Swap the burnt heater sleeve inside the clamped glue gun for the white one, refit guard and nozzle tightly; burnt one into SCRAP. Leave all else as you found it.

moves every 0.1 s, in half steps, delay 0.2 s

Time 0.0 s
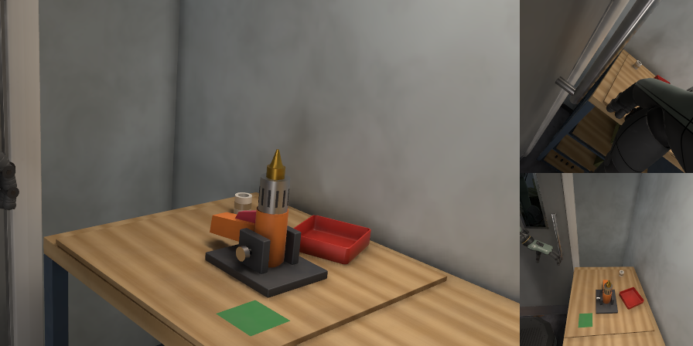C517 R394585472500600500572500570115t519487648i527625649m505626650r484626645e391572375

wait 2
Ri501500500m501500500r500488501
Ri502500500m502500500r500451492
Ri503500500m502500500r502429465
Rm502500500r503439437
Rr503470444
Rr501494468
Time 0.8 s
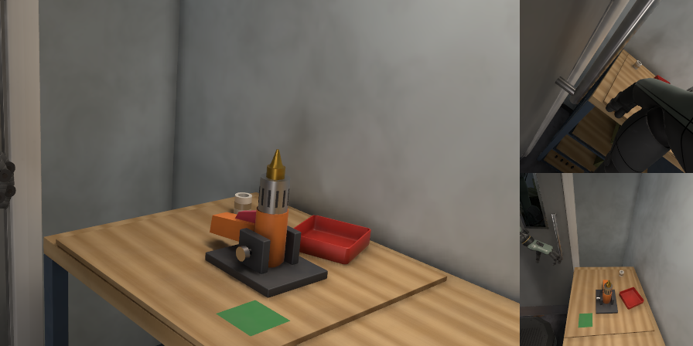C517 R394585472500600500572500570115t519487648i530625649m507626650r484564626e391572375

hold
Ri500499500
R516490499501504498500t500504501i500494501m500496500
R542472500502508497500t500507501i500491501m500493500
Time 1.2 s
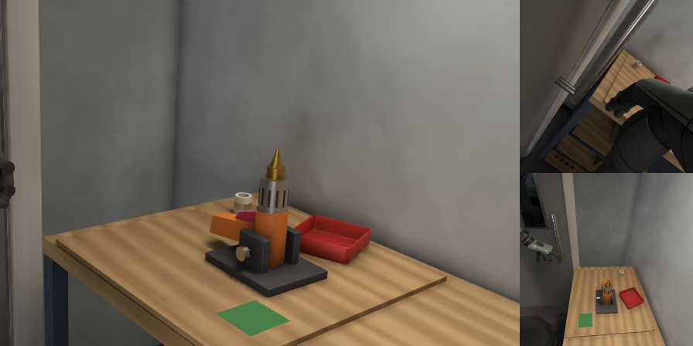C517 R394585472500600500572500570115t519487647i530625649m508626650r486549580e391572375

R563456501503512495500t500510501i500489500m500490500
R578446501505516493500t500510500i500489500m500489500
R585444501504518491500t500511500i500489500m500489500
R585444501504518491500t500511500i501490500m500489500
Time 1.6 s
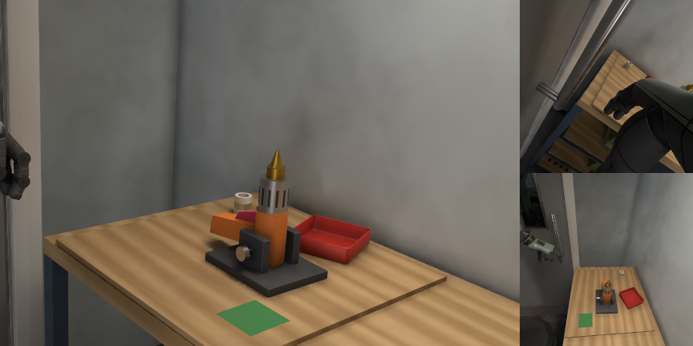C517 R402580472502600502575497566104t520494649i530615650m508619650r486549580e390572377

R587446502504518491500t500511500i500489500m500489500
R590450505504518491500t500511500i500489500m500489500
R591454506504518491500t500511500i500489500m500489500
R593456507504518491500t500510500i500489500m500489500
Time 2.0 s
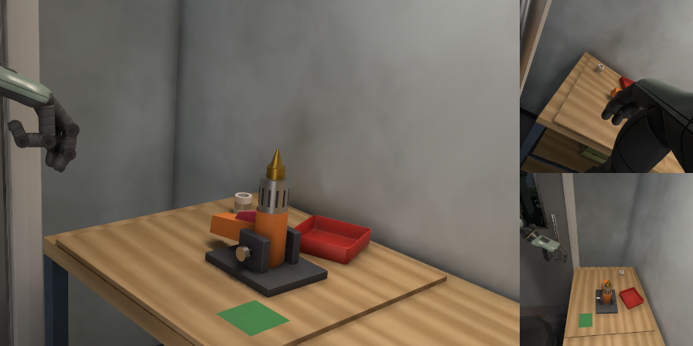C517 R424566473509600505584490554074t520509649i531600650m508603650r486549580e391571389

R596460509504518491500t500510500i500489500m500489500
R598464510504518491500t500509500i500495500m500489500
R595470511505522493500t500509500i500495500m500495500
R591476513503528500500t500503500m500495500
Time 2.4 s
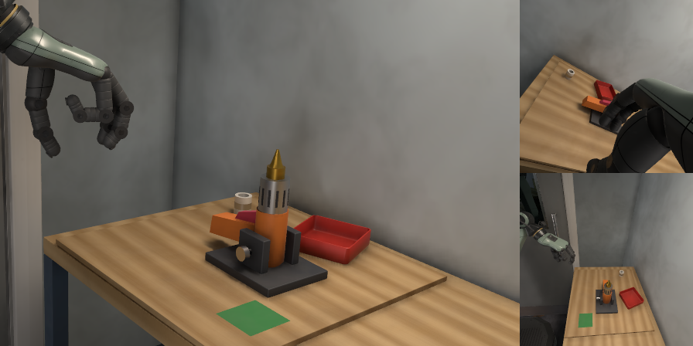C517 R442558474514599506589485543051t520520649i531588650m508591650r486549580e395570398

R588480513502532504500t500503500
R589482516500536507500t500503499i500497499m500497499r500500499
R588484518500536507500t501513497i499493498m500494498r500500497
R589488519500534507500t500502500i500501500m501500500r500500499
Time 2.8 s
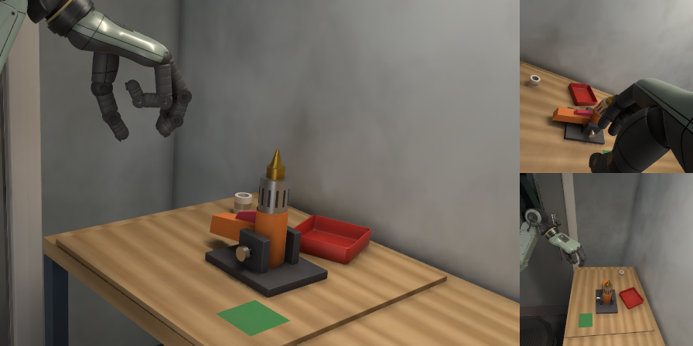C517 R463552477515599505596484524038t520527649i531583650m508584650r486549580e404566410

R591492517500534507500t500505500i500498500m500498500r500500499
R591494517500536507500t499495501i501504501m500503501r500500502
R589498519501536508500r500500501
R591502520501534508500
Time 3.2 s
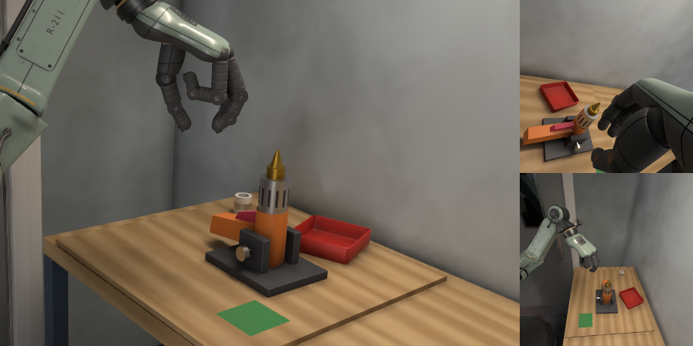C517 R485549481508600501600492495029t520533648i530581649m508581649r486549579e420554427

R587502519500532507500
R575502519501528506500
R550502513500518503500
R520502507
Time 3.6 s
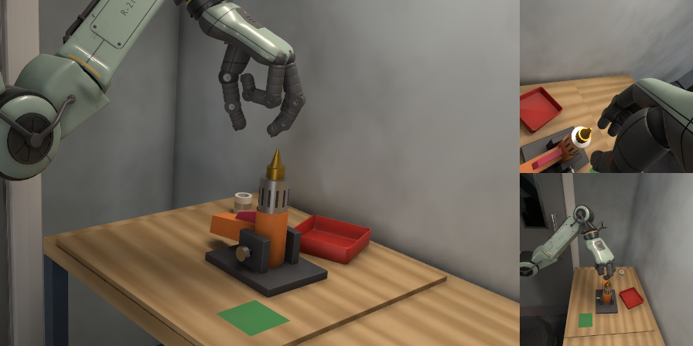C517 R504550485501600500595499470034t519530648i531583650m508583650r486549580e433543435

R502500501501502498500
hold
hold
R499514502500500500500
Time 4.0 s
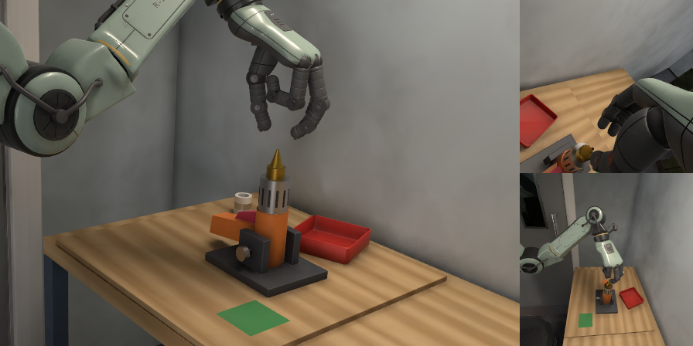C517 R508550486500600500593500464034t519530648i531583650m508583650r486549580e435541436

R497534498500502500500
R495548497500504500500
R497550498500504500500t500499500
R500546500500504500500t500503500i500497500m500497500
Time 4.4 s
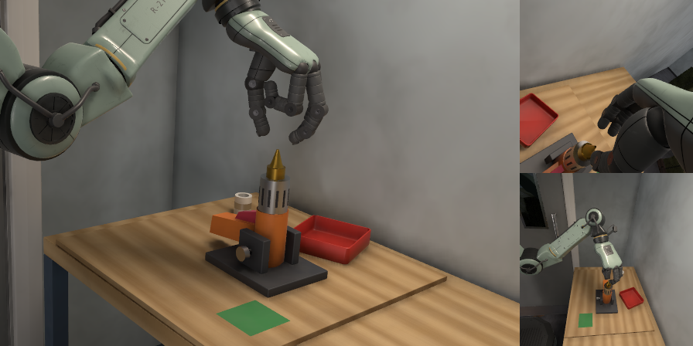C517 R508555486500600500593500463034t519530648i531583650m508583650r486549580e433544435

R500544500500504500500t500504500i500496500m500496500
R500530500i500495500m500495500
R500512500500502500500t500503500i500495500m500495500
Rt500503500i500495500m500495500
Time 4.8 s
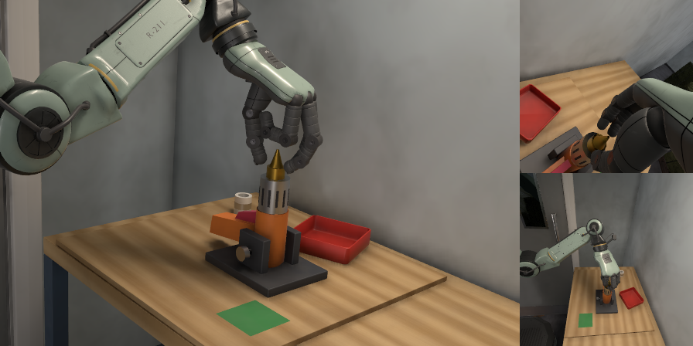C517 R507564486500600500592500460030t519532648i531581650m508581650r486549580e431546433

Ri500495500m500495500
R500500500t500498500i500495500m500495500
Ri499500500m500495500
Rt500499500i499499500m501500500
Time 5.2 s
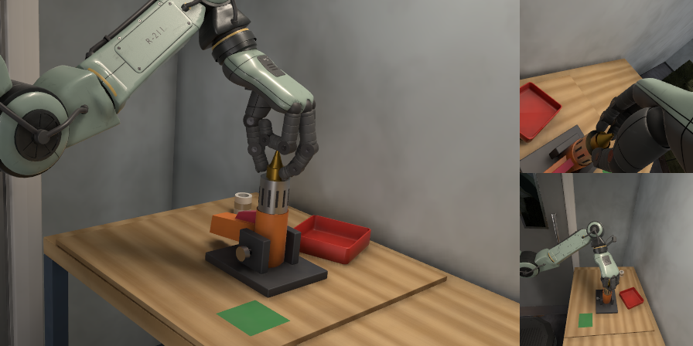C517 R507565486500600500591500459022t520534648i531575650m508575650r486549580e431546433

Rt501508499i499496499m500498499r500500499
Rt501513498i499493498m500496498r500500496
Rt501508498i500495498m499497498
Rt501509498i499494498m500496498r500500496
R500500500500490500500t501511498i499493498m500495498r500500497
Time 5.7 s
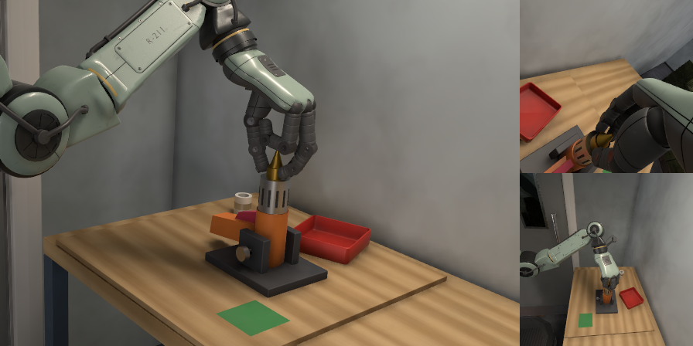C517 R508565486500600500591500459019t520535648i531574650m508572650r486549578e431546433

R498500499500474500500r500500497
R498500499500454500500t501511497i499492498r500501497
R500500500500432500500t499511497m500495498r500501497
R500500500502420501500t499510497r500501497
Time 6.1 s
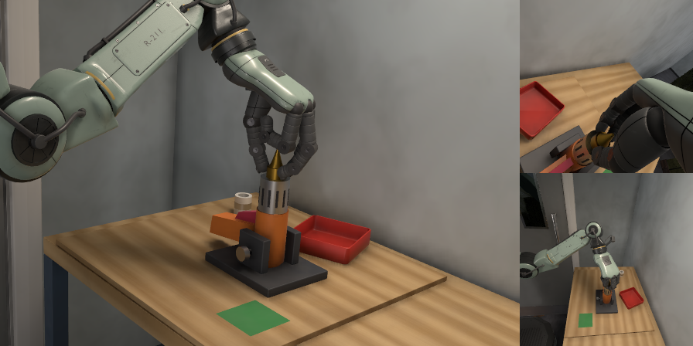C517 R507565486500600500595500468018t521536649i531574650m508572649r486549574e430548431

R500500500502416501500t499512497m500494498r500501497
R498500499502416501500t500514496i498490497m499493497r500501497
R498500499502416501500t500516496r500501498
R498500499502418501500i498489497m499492497r500501498
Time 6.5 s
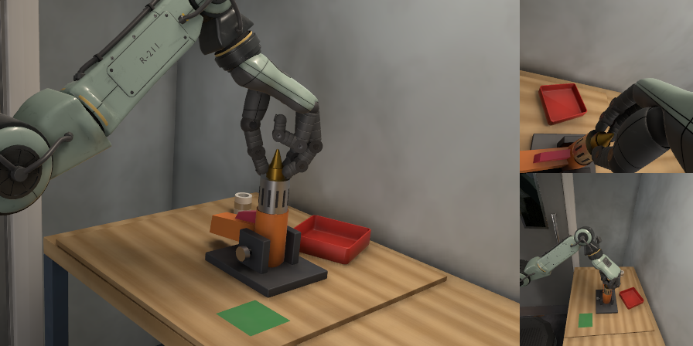C517 R508565486500600499595500532018t520536648i531574650m508572650r486550569e430554419

R500500497502418501500r500501499
R500500497502418501500
R500502497502416501500
R500500497500416503500
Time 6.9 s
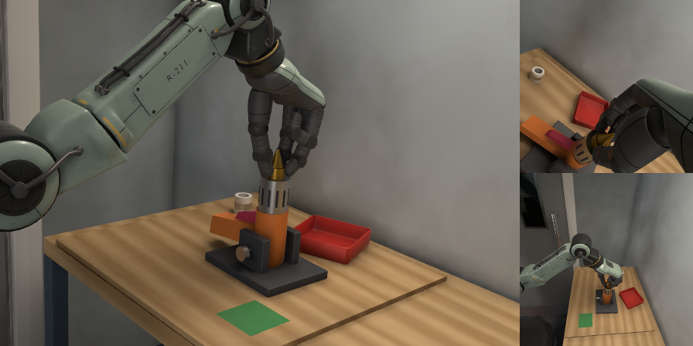C517 R508565486501600499558500582017t519537648i531574650m507572650r486551567e437553414

R500500497500416503500
R500502497500416503500
R500500497499416502500
R500500497499418502500
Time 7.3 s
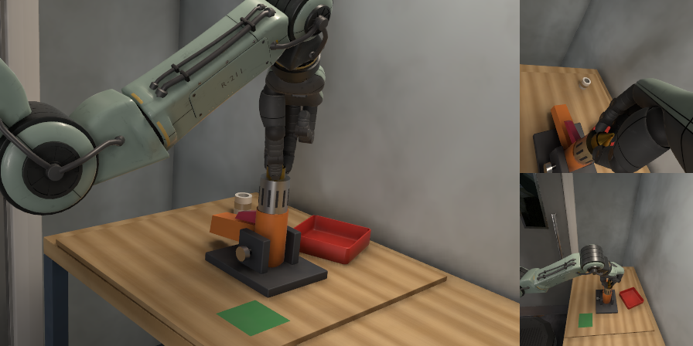C517 R508565486501600500497500600017t519537648i531573650m507572650r486552567e449544415

R500500497499432502500t501508498i499494498m500495498
R500500497499462502500t500501500i500499500m500499500
R498500496499486502500t500499500i500501500m500501500
hold
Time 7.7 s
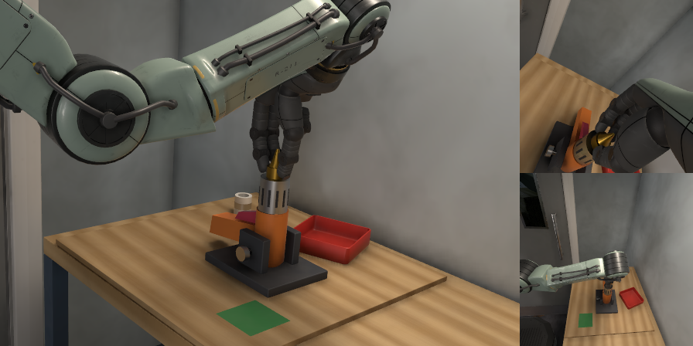C517 R508565486501600501446500584017t519537649i532574651m507572650r486552567e458533420

Rt500499500i500501500m500501500
Ri500501500m500501500
Rt500496500i500504500m500504500
Rt500497500
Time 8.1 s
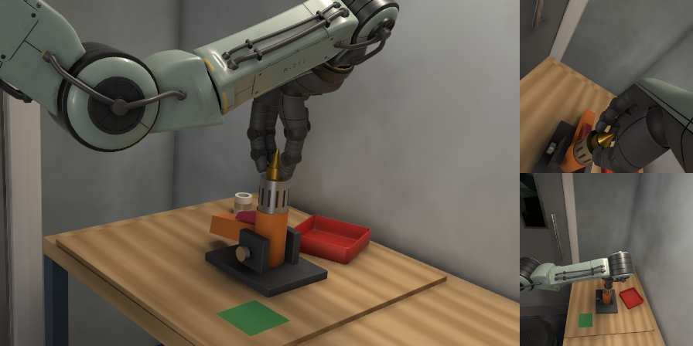C517 R508565486501600501444500583021t519535649i532576651m507574650r486552567e459533420

Rt500498500
R500500500t500501500m500502500
R502500504500502500500m500501499
R501500506500518500500i500499500m500500499
R500500503500548500500i499501500r500498504
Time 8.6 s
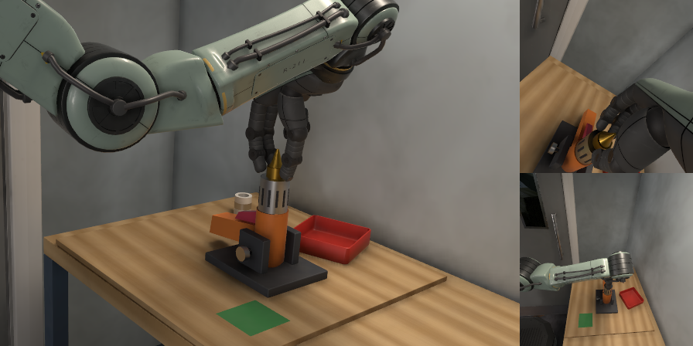C517 R508565485500600500444500583027t519533649i532579651m507579650r486552567e459533420

R498500499500570500500i499500499m501500500r500499506
R498500499500580500500t501500500r500499506
R497500500500584500500r500499507
R497502500500584500500r500499506
